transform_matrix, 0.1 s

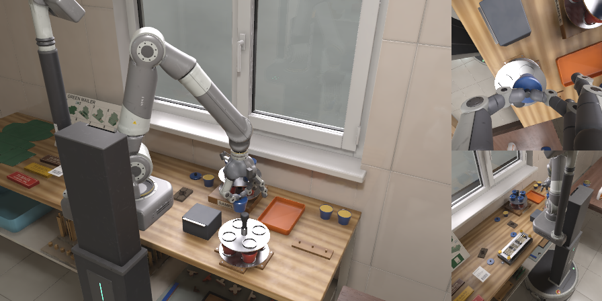R 280 -286 210, 1 0 -100, 91 -41 1, 7, tips 0 -15 157, 30 95 176, 0 15 159, -30 95 176. Base. Camera -849 -875 1098, 76 44 -48, 49 -87 0
matrix: 0.414 0.910 0.010 0.280 0.910 -0.414 -0.003 -0.286 0.002 0.011 -1.000 0.210; gripper: 0.007; thumb: 0.000 -0.015 0.157; index: 0.030 0.095 0.176; middle: 0.000 0.015 0.159; ring: -0.030 0.095 0.176
base: 0.000 0.000 0.000

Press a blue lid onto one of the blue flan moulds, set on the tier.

matrix: 0.415 0.910 0.005 0.280 0.910 -0.415 0.002 -0.287 0.004 0.004 -1.000 0.210; gripper: 0.000; thumb: 0.000 -0.002 0.149; index: 0.030 0.096 0.176; middle: 0.000 -0.007 0.146
